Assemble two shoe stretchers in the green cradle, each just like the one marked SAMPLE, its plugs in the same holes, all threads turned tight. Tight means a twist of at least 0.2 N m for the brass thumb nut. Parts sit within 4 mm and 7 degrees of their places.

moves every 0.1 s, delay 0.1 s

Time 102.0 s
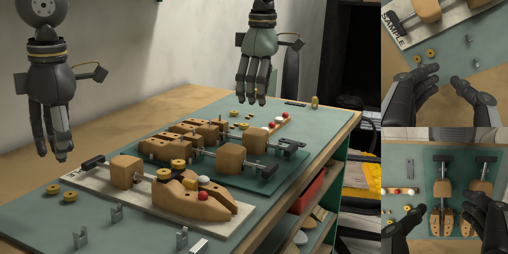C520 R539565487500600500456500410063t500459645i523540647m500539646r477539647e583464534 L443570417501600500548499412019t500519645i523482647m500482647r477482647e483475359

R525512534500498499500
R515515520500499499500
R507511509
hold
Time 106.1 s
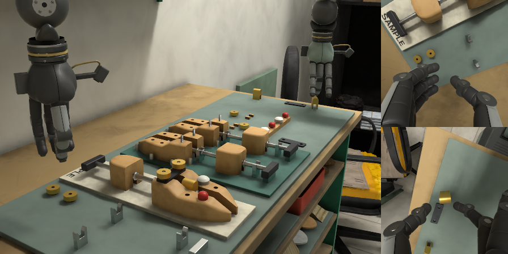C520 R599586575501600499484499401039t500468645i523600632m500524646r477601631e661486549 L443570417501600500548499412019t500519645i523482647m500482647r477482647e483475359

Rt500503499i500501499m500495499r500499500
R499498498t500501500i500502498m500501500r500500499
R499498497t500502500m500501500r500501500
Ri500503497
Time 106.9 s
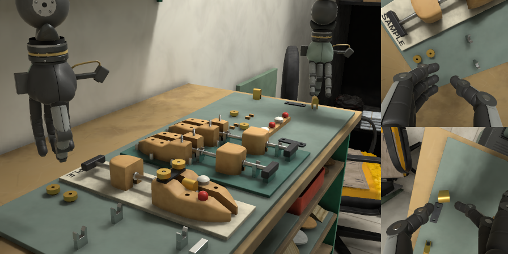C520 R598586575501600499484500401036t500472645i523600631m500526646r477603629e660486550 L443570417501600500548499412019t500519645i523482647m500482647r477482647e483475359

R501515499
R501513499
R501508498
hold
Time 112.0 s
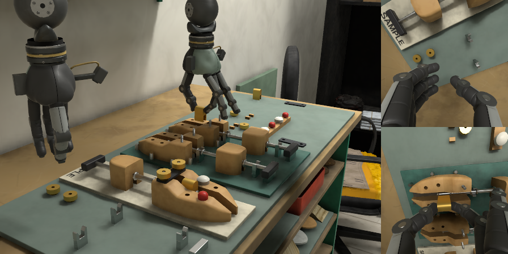C520 R506579505501600501584500445018t500481644i523587641m500517646r477578644e570477527 L443571417501600500548499412019t500519645i523482647m500482647r477482647e483475358

hold
R501499500
hold
hold
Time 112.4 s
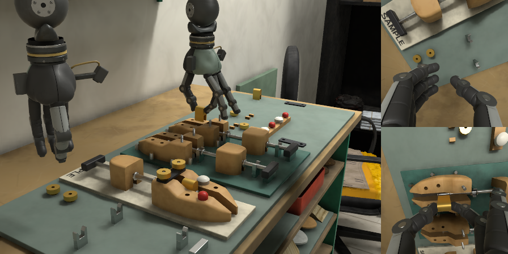C520 R506579506501600501584500445018t500481644i523587641m500517646r477578644e570478527 L443570417501600500548499412019t500519645i523482647m500482647r477482647e483475358

R503499501
hold
R502499501
hold
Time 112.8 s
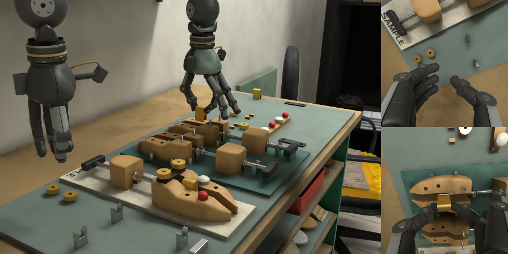C520 R506579506500600501584500445018t500481644i523587641m500517646r477578644e570478527 L443570417501600500548499412019t500519645i523482647m500482647r477482647e483475358

hold
R503499501494499503500
R504500503490499505500
R504500503492500504500
R503499501497500502500
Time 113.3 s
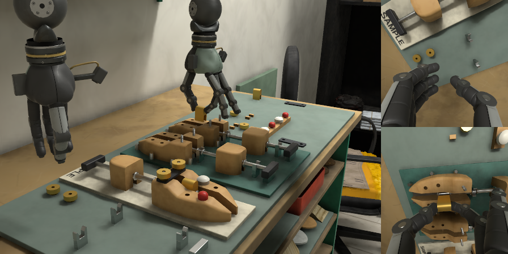C520 R506579506497600493584499446018t500481644i523587641m500517646r477578644e574479531 L443571416501600500548499412019t500519645i523482647m500482647r477482647e483475358

hold
hold
hold
hold
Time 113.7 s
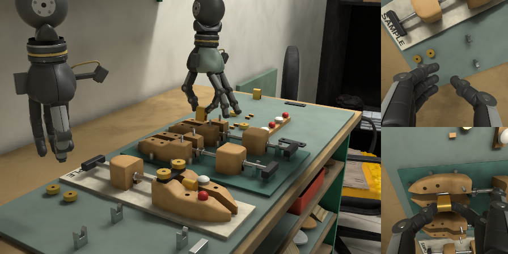C520 R506579506495599491584499446018t500481644i523587641m500517646r477578644e576479533 L443570417501600500548499412019t500519645i523482647m500482647r477482647e483475358

hold
R501500500
R501501500
R501502500
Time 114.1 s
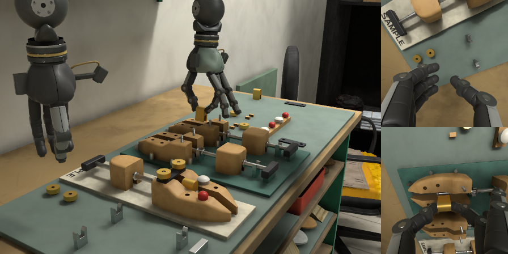C520 R506579506495599491584499446018t500481644i523587641m500517646r477578644e576479533 L443570417501600500548499412019t500519645i523482647m500482647r477482647e483475358

R501502500
R502503500
R502503500
R502504500
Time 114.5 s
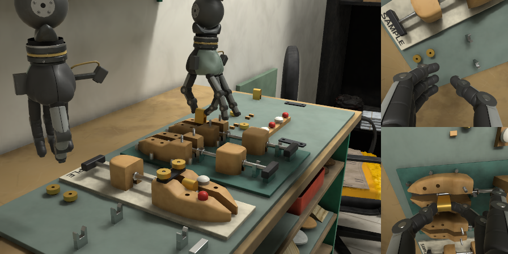C520 R506581506495599491584499446018t500481644i523587641m500517646r477578644e576480532 L443570417501600500548499412019t500519645i523482647m500482647r477482647e483475358

R502499500
hold
hold
hold
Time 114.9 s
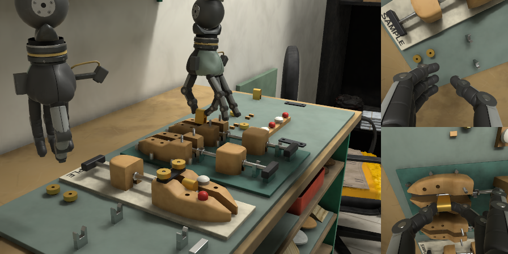C520 R506581506495599491584499446018t500481644i523587641m500517646r477578644e576480533 L443570417501600500548499412019t500519645i523482647m500482647r477482647e483475358

hold
hold
R501496500
R501493500
R501494499
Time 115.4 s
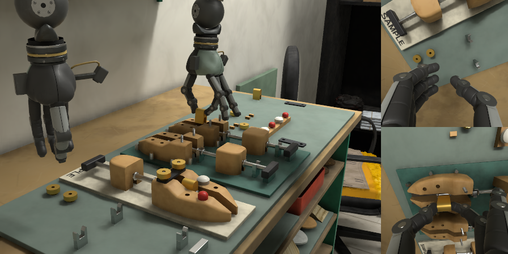C520 R506580506495599491584499446018t500481644i523587641m500517646r477578644e576480532 L443570417501600500548499412019t500519645i523482647m500482647r477482647e483475358

hold
R502498500
hold
hold
R501500500500503500500
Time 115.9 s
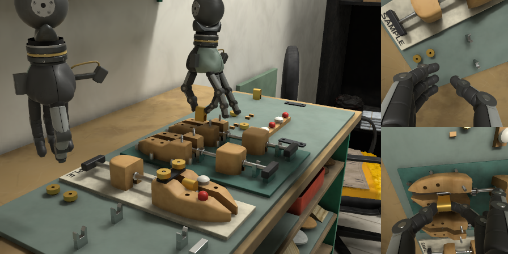C520 R506579506495599491584499446018t500481644i523587641m500517646r477578644e576479533 L443570417501600500548499412019t500519645i523482647m500482647r477482647e483475358

R501500501499506501500
R502501500
R502502500
R502503500500500500500
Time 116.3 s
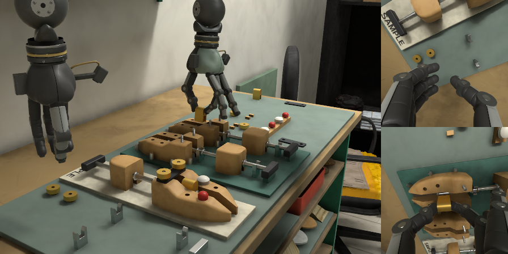C520 R506580506494599490581499441018t500481644i523587641m500517646r477578644e577480533 L443570417501600500548499412019t500519645i523482647m500482647r477482647e483475358

R502503500
R501503500
R501504500
R502505499
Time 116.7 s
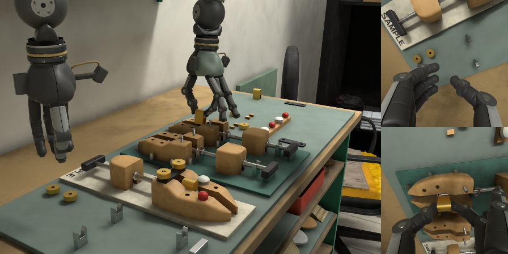C520 R506581506494599490581499441018t500481644i523587641m500517646r477578644e576481533 L443570417501600500548499412019t500519645i523482647m500482647r477482647e483475358

R502498499
hold
R502497500
hold
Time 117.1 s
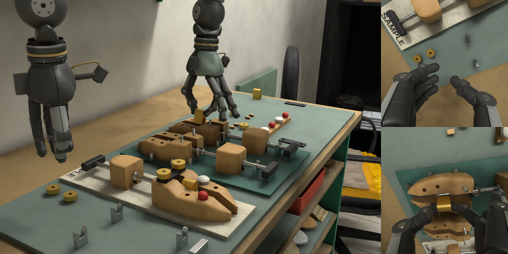C520 R506581506494599490581499441018t500480644i523587641m500516646r477578644e576481533 L443571417501600500548499412019t500519645i523482647m500482647r477482647e483475358

hold
hold
R501495500
R501492500
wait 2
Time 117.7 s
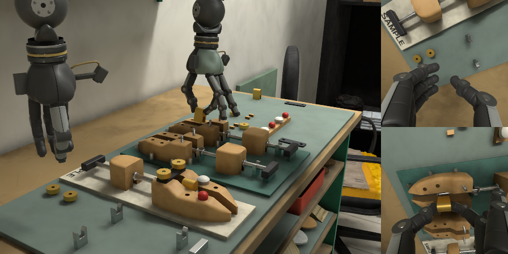C520 R506580506494599490581499441018t500480644i523587641m500516646r477578644e577480533 L443570417501600500548499412019t500519645i523482647m500482647r477482647e483475358

R502499500
hold
R502499500501500499500
R502499499505500496500
R501498498509500494500
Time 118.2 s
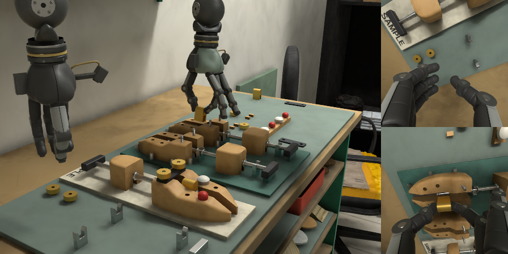C520 R506580506496600492581499441018t500480644i523587641m500516646r477578644e576480533 L443570417501600500548499412019t500519645i523482647m500482647r477482647e483475358

R500498498508500496500
hold
hold
hold
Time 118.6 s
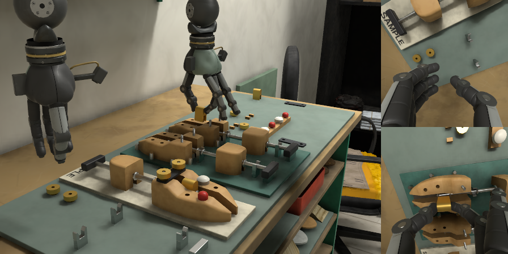C520 R506579506501600500581500441018t500480644i523587641m500516646r477578644e571479527 L443571416501600500548499412019t500519645i523482647m500482647r477482647e483475358

Rm500482493r500499501
hold
hold
R501499499500500499500
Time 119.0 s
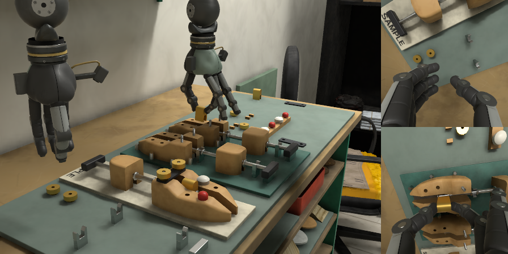C520 R506579506501600500581500441018t500480644i523587641m500517646r477578645e571479527 L443570417501600500548499412019t500519645i523482647m500482647r477482647e483475358

R502500500
R502502501
R502503501
R502502500
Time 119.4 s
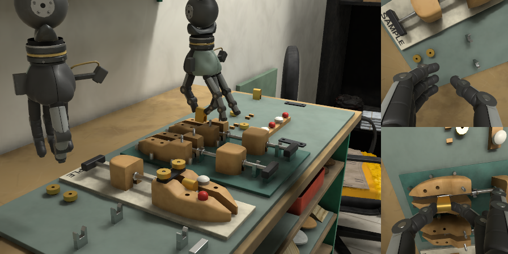C520 R506580506502600500581499441018t500480644i523587641m500517646r477577645e570479527 L443570417501600500548499412019t500519645i523482647m500482647r477482647e483475358

R501502500
R501504500
R502505500
R502504500
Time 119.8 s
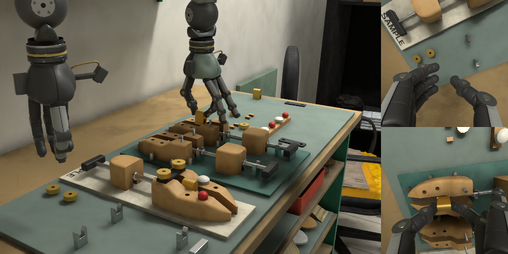C520 R506582506502600500581499441018t500480644i523587641m500517646r477577645e570480527 L443570417501600500548499412019t500519645i523482647m500482647r477482647e483475358

R502504500
R502505500
R502505500
R501504500
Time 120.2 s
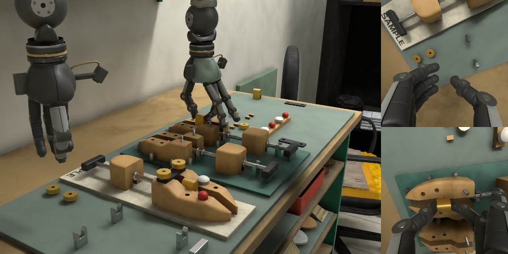C520 R506585506502600500581499441018t500480644i523587641m500517646r477577645e569482527 L443570417501600500548499412019t500519645i523482647m500482647r477482647e483475358

R501504500
R502505500
R502504500
R502503500
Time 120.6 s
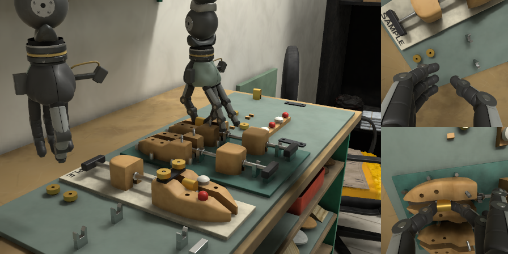C520 R506587506502600500581499441018t500480644i523587641m500517646r477577645e569483526 L443570417501600500548499412019t500519645i523482647m500482647r477482647e483475358

R502502500
hold
hold
Rt500510497m500487496
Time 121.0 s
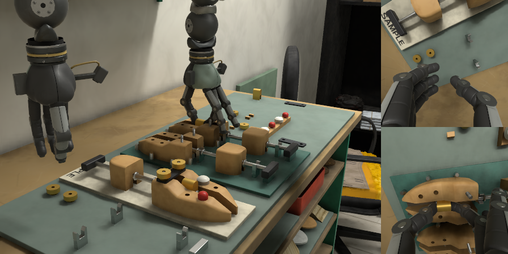C520 R506588506502600500581499441018t500480644i523587641m500517646r477577645e569484526 L443570417501600500548499412019t500519645i523482647m500482647r477482647e483475358

R502498501t500503499m500495499
Rt500499500i500501500m500501500
R502495500
R502485500t500499500
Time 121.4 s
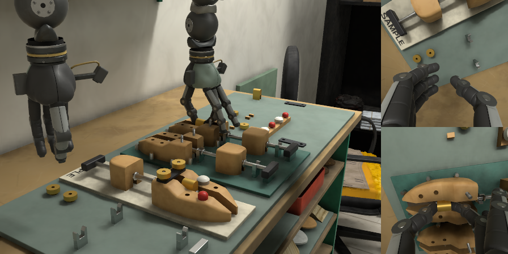C520 R506587506502600500581499441021t500479645i523587641m500518647r477577645e569484526 L443570417501600500548499412019t500519645i523482647m500482647r477482647e483475358

R502474502t500499500m500500499
R507468512t500497500m500503500r500502499
R515468524500499500500i500508495m500504500r500513493
R522476538i500511492r500514492
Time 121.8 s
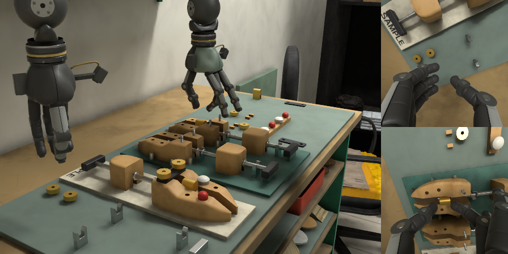C520 R508577509501600501581499442024t500478645i523588641m500519646r477578645e572478528 L443571416501600500548499412019t500519645i523482647m500482647r477482647e483475358

R527488548500499500500t500498500r500514492e529490522
R529496553500499500500i500508493m500502500r500512492e531494522
R529497554500498500500i500506495r500510493e531496520
R529498553500498500500r500509493e529498517
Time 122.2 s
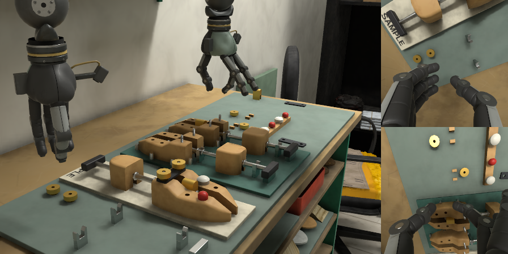C520 R519572530501600500582499443029t500476645i523599633m500522646r477595635e585473538 L443570417501600500548499412019t500519645i523482647m500482647r477482647e483475358

R529499552500498500500r500506495e528499515
R529500551500498500500i500501499
R529499552500498500500
R529499553500498500500r500501499
